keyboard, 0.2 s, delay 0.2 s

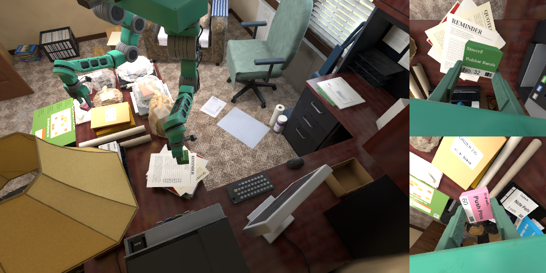R -653 924 839, 0 100 0, 94 0 -34, 48. L -119 964 532, 0 100 0, 11 0 -99, 58. Base. Camera 1240, 1 83 56, 100 -1 0

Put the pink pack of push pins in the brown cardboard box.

R> x10 L> x10 B -28 52 2.7
